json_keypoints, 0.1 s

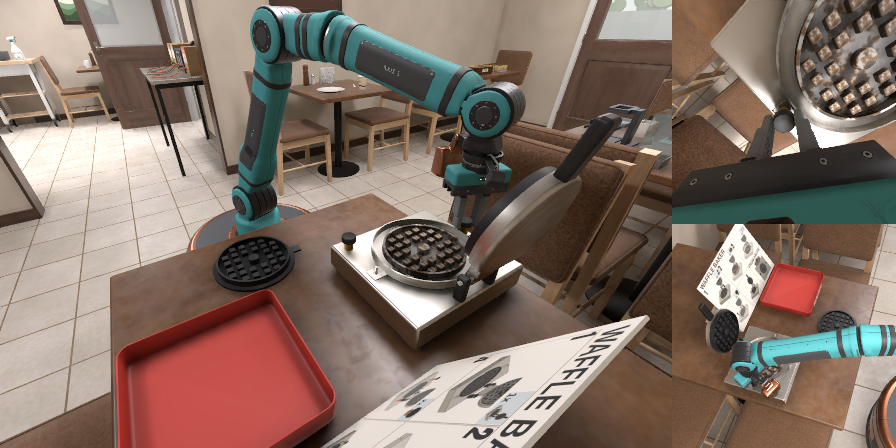R 801 268 849, 0 0 -100, -37 -93 0, 28. Camera 1151 -236 1200, -74 40 -54, 49 87 -2
{"arm": {"points": [800.3, 268.3, 968.8, 809.8, 290.7, 848.8, 791.8, 246.0, 848.7]}}

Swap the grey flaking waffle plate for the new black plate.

{"arm": {"points": [800.0, 268.0, 969.2, 800.7, 288.1, 849.2, 799.9, 248.0, 849.2]}}
